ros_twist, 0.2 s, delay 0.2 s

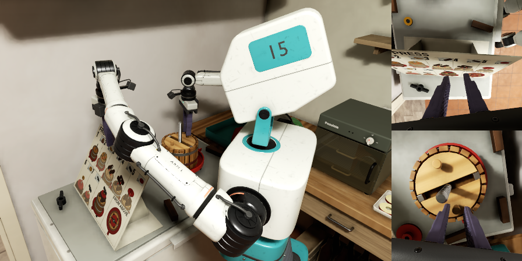R 497 -406 186, 0 0 -100, 71 -71 0, 30. L 559 31 323, -1 0 -100, -97 26 1, 30. Base. Camera -61 710 861, 37 -80 -47, -90 -44 4

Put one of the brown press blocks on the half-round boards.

right_twist: {linear: {x: 0.153, y: 0.001, z: 0.049}, angular: {x: 0.13, y: -0.15, z: -0.63}}
right_gripper: {position: 0.030}
left_twist: {linear: {x: 0.000, y: 0.000, z: 0.000}, angular: {x: 0.00, y: 0.00, z: 0.00}}
left_gripper: {position: 0.030}
cmd_vel: {linear: {x: 0.000, y: 0.000}, angular: {z: 0.00}}
